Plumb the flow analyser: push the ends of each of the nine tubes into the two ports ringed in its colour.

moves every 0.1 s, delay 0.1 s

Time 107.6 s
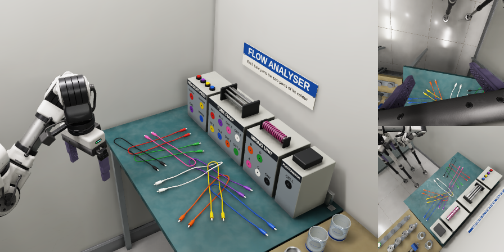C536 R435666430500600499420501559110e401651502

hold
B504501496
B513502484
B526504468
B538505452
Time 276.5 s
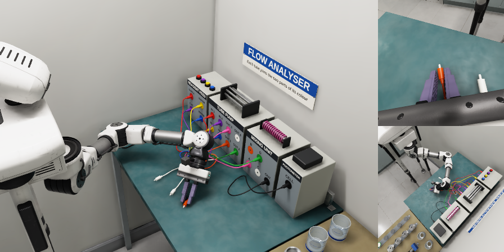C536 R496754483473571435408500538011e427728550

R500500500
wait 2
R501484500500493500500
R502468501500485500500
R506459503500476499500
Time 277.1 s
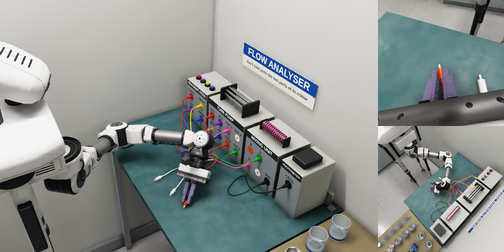C536 R496752483475571434407500536009e427728551

R511460506500470500500
R516466509500466500500
R518474510499465500500
R519481511499465499500e471485506
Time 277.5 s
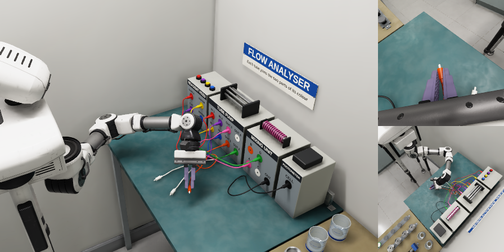C536 R500736486503571430400500496009e417721555

R520485513500465499500e473482505
R520487514500465500500e476477504
R520488514500465500500
R520489514500465500500
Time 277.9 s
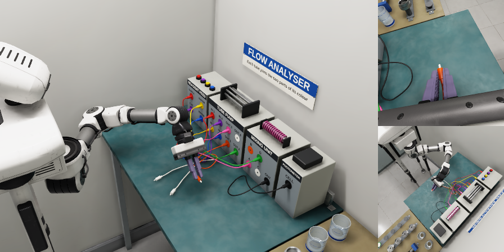C536 R509729491537571440414500448009e406713557

R520489514500465499500
R520490515500465499500
R520490515500465500500
R520489515500465500500e510454493
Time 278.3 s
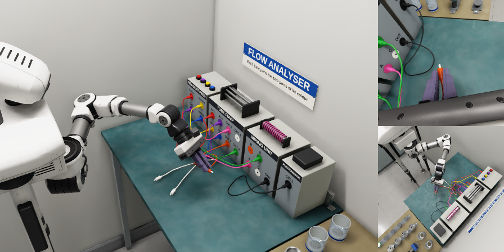C536 R517725497561571464449501414009e400697557

R520489515500465500500
R521490516500465499500
R523490517500465499500
R526492519500465499500e545489490
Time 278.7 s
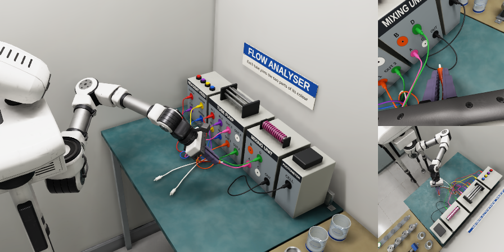C536 R525721503571571497496500400008e407680553

R529495521500466500500e552497488
R534500523499471500500
R537502523500479500500
R534506521500489500500
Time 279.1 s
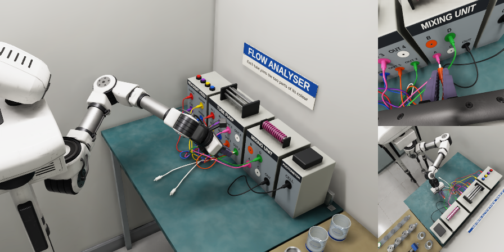C536 R537719511565570529541500409009e427676548

R527510517
R516514510
R507515504
R501511501
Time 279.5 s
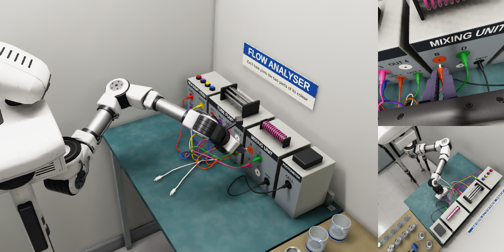C536 R549722518562570535550500413009e436678546

R500504500
hold
hold
R504500503499500501500
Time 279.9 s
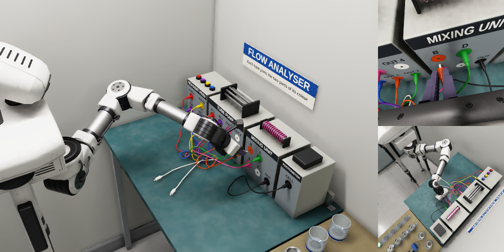C536 R549725518562570535549500413009e436680546

R508500505499500503500
R509500506
R508500505
R509500506500500499500
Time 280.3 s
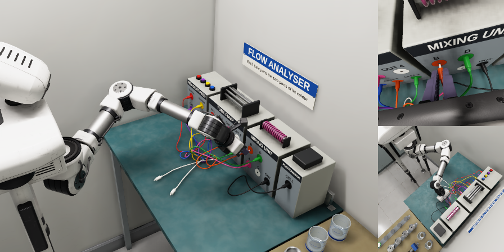C536 R552725520560572534549500413008e438680545

R511500506501500497500
R514500508502500496500
R517500510503500495500
R515500509
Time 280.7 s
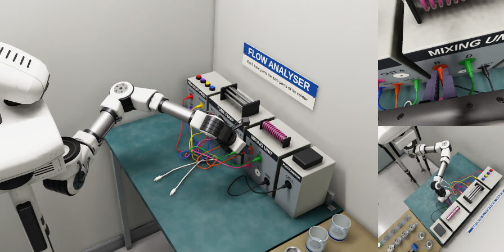C536 R554725521560572535549500413009e439681545

hold
R509500506501500497500
R505500503500500498500
R502500501500500498500
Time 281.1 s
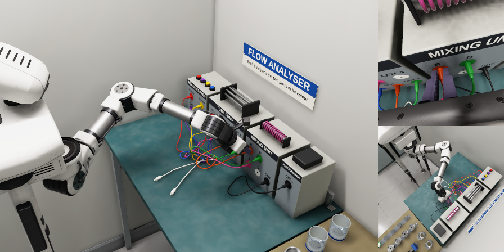C536 R554725521560572535550500413009e440681545

R499500500500500499500
R499500499500500500500
hold
hold
R499500499500500500514
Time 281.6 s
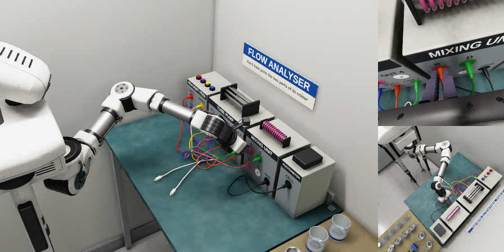C536 R554725521560572535550500413009e440681545

hold
hold
hold
R499499500
hold
